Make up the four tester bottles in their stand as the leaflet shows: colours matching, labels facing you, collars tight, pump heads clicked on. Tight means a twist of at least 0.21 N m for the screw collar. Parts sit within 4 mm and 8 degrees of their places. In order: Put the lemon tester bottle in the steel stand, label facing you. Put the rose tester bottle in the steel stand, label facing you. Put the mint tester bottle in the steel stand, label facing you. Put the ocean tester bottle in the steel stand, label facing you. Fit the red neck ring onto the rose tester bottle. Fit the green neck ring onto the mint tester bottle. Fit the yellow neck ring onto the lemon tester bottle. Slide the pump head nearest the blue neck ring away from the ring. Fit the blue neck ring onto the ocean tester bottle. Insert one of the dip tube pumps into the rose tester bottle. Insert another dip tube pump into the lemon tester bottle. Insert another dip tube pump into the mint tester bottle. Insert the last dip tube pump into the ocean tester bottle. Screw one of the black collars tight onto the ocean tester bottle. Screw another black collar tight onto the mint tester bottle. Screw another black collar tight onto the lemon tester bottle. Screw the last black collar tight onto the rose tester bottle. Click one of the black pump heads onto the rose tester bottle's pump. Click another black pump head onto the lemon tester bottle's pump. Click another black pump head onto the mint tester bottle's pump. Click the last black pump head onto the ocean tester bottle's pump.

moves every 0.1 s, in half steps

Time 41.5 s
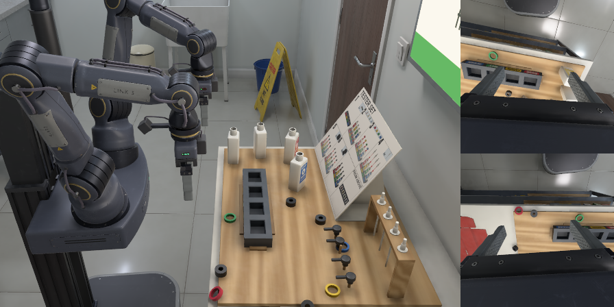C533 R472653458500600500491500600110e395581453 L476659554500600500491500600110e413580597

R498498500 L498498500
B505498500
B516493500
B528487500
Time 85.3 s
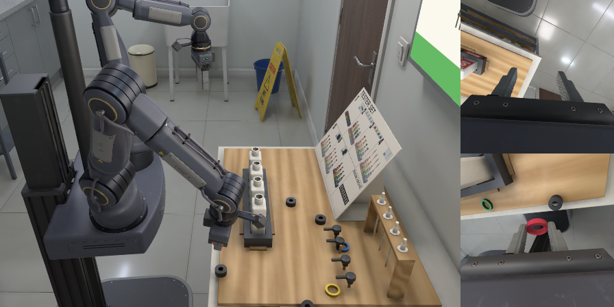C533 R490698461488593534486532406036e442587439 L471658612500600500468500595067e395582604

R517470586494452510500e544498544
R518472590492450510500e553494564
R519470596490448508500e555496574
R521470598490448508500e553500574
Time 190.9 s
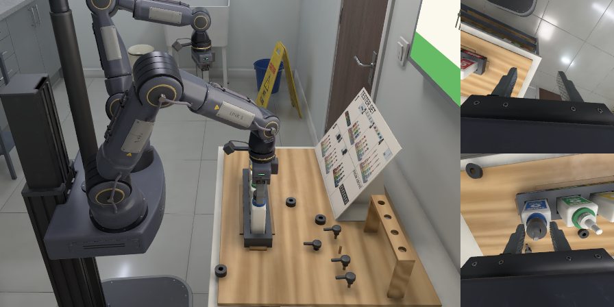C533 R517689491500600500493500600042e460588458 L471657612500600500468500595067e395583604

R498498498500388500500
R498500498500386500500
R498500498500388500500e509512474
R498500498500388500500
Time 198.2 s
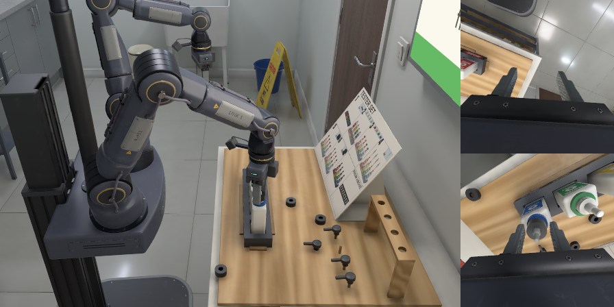C533 R517690491500600500524500597043e459587460 L471657612500600500468500595067e395582604

R498498498500378500500
R498498498500380500500
R498498500500378500500
R498500500500378500500
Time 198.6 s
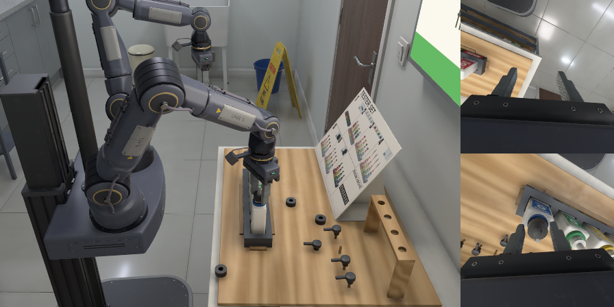C533 R517690491500600500440500580043e461590455 L471657612500600500468500595067e395583604

R498500498500378500500
R498500498500380500500
R498498498500380498500
R500498500500376498500
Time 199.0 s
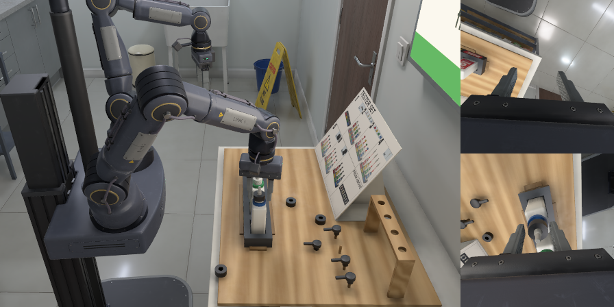C533 R517690491500600500400500505043e462592450 L471657612500600500468500595067e395583604

R498498500500378500500
R498500498500378500500
R498500498500380500500
R498500500500378500500
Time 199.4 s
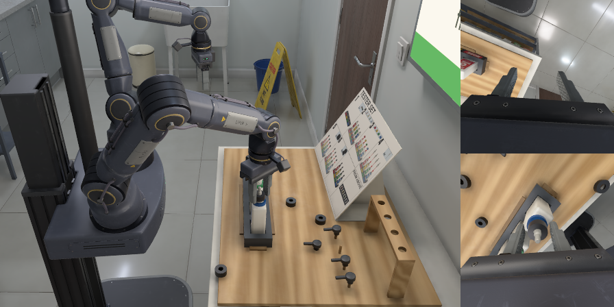C533 R517690491500600500433500426043e464595446 L471657612500600500468500595067e395583604

R500498500500378500500e513520473
R500498498500390498500
R498500498500414498500
R496500499500448500500
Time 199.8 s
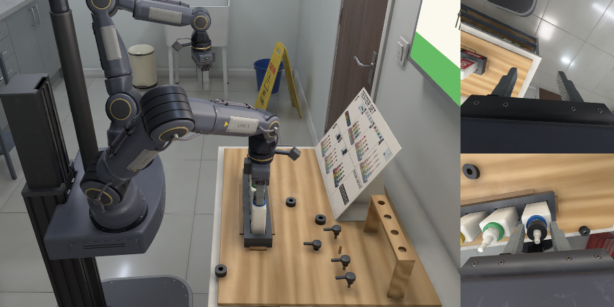C533 R517690491501600500497500400043e466598441 L471657612500600500468500595067e395582604

R498498500500478500500
R500498500500494500500
hold
hold
R498500498500500500477
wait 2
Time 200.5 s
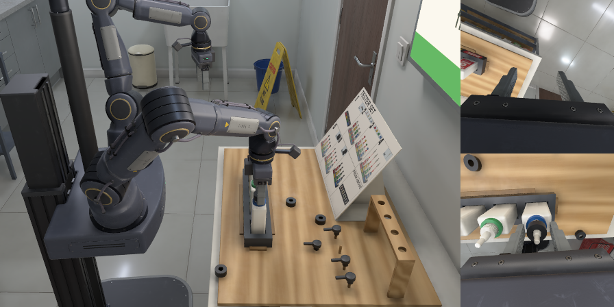C533 R517690491500600500503500400043e466599441 L471657612500600500468500595067e395583604

R498498500
hold
hold
hold
hold
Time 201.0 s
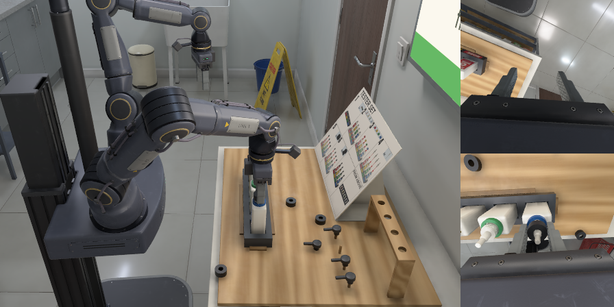C533 R517690491500600500503500400032e466599441 L471657612500600500468500595067e395583604

R498498498500514500500
R498498498500540500500
R498498500500568500500
R498498500500594500500
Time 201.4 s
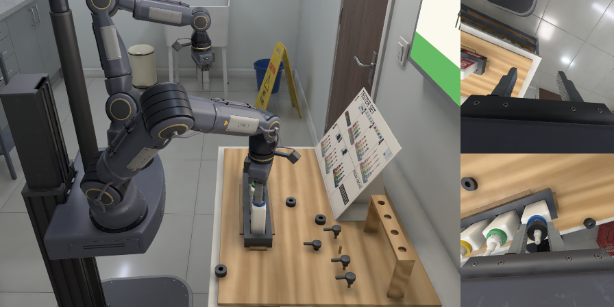C533 R517690491500600500468499405032e465597442 L471657612500600500468500595067e395583604

R498498500502610498500
R498498500502614498500
R498500502502614500500
R500500502500616500500
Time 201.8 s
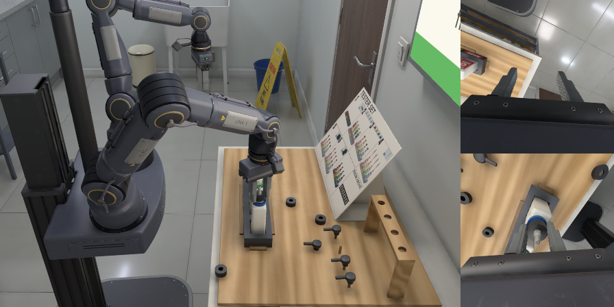C533 R517690491500600500408500461032e464594447 L471657612500600500468500595067e395583604

R500498500500618500500
R500498500502614498500
R500500500502614498500
R500500500500616498500
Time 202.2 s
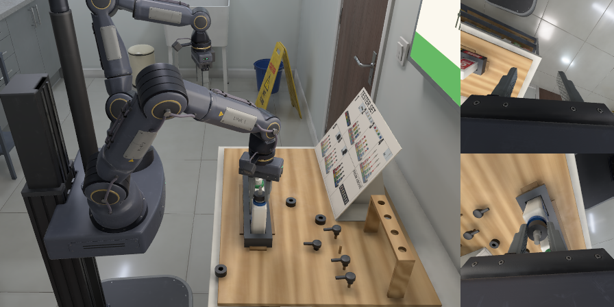C533 R517690491499600500409499542032e462591452 L471657612500600500468500595067e395582604

R500500500500616498500
R500500498500614498500e493492516
R498500498500618498500
R498500498500616498500
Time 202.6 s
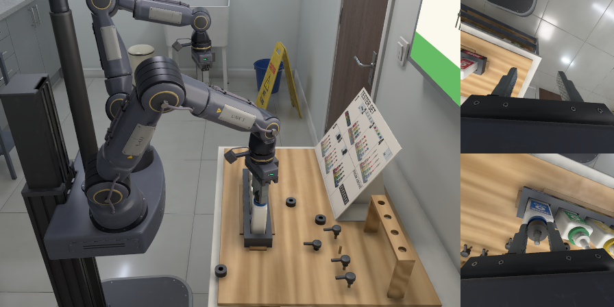C533 R517690491500600500471500596032e461590456 L471657612500600500468500595067e395583604

R498500498500616500500
R498500498500616500500
R498500500500616500500
R498500500500616500500
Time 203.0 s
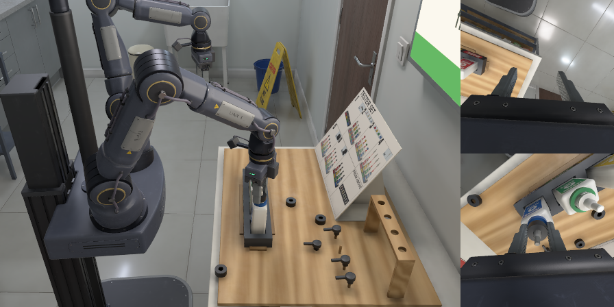C533 R517690491500600500552500585032e459588461 L471657612500600500468500595067e395583604

R498500500500616500500
R498500500502618500500
R498500500502610498500
R500500500502596498500
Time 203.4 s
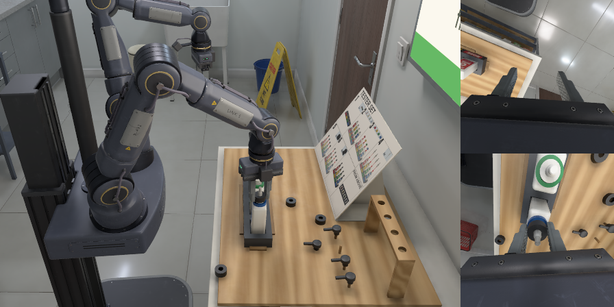C533 R517690491500600500598500520032e458586466 L471657612500600500468500595067e395583604

R500500500502584498500
R500500498502572498500
R500500498500558498500
R500500498500546498500
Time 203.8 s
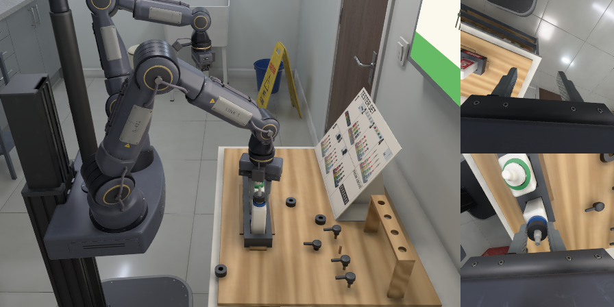C533 R517690491500600500596500472032e457585470 L471657612500600500468500595067e395583604

R500500498500538498500e498500502
R500498498500532498500
R500498498500526498500
R498498500500520498500
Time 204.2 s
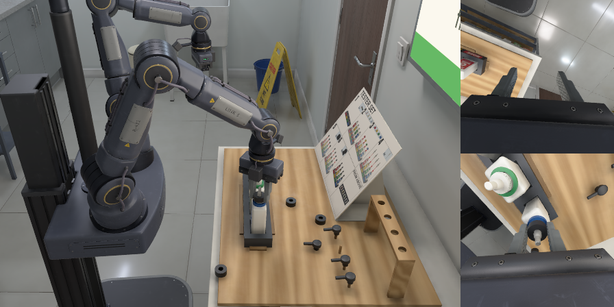C533 R517690491500600500587500451032e457585471 L471657612500600500468500595067e395583604

R498500500500514498500
R500500498500512500500
R500498498502508500500
hold
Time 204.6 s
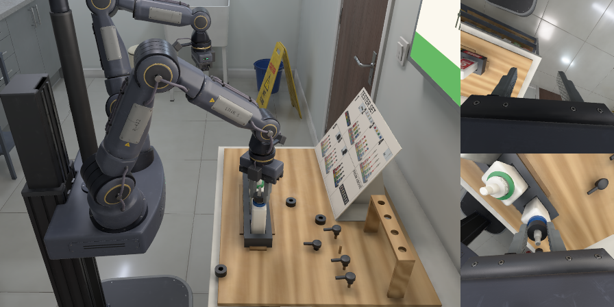C533 R517690491500600500583501445032e457585472 L471657612500600500468500595067e395583604

hold
hold
R498498500500500498510
hold
hold
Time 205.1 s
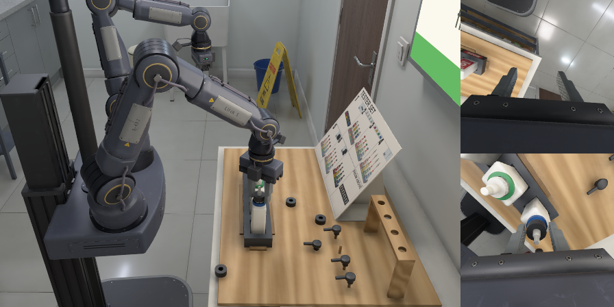C533 R517690491500600500583500445042e457585472 L471657612500600500468500595067e395583604

hold
R498500498500486500500
R498500498500460500500
R498500498500430500500
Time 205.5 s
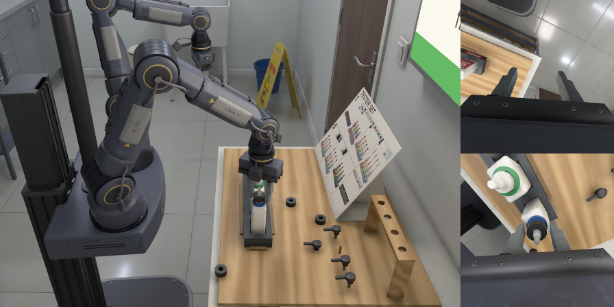C533 R517690491500600500592500462042e457585471 L471657612500600500468500595067e395583604

R498498498500402500500
R498498498500384500500
R500498498500382500500
R500500498500382500500
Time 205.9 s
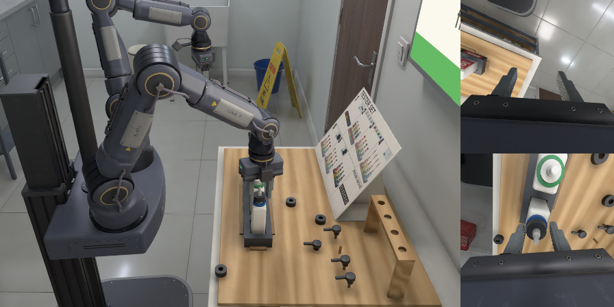C533 R517690491500600500591500541042e458586465 L471657612500600500468500595067e395583604

R498500500500378500500
R498498500500378500500
R498498498500380500500
R498498498500380500500
